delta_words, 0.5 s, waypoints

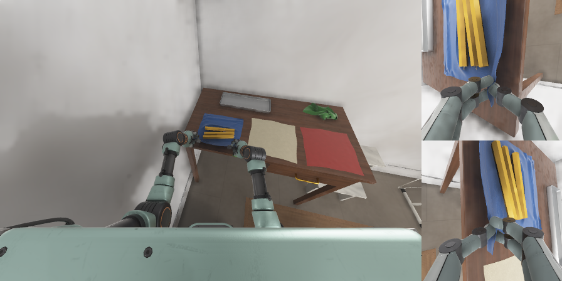R 134 695 441, -22 74 64, 18 -61 77, 0, tips 0 -3 143, 12 5 145, -12 7 146. L -92 696 495, 32 78 54, -18 61 -77, 0, tips 0 4 144, 12 -6 146, -12 -8 147. Base. Head 0 55. Camera 1558, 0 82 57, 100 0 0

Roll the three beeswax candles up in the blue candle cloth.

R left 1 up 1 near 2 tipaway 0t500509495i500491496m500491496 L left 1 up 1 near 2 tipaway 0 open 1t500495498i500506497m500506497 B514496500 E500500
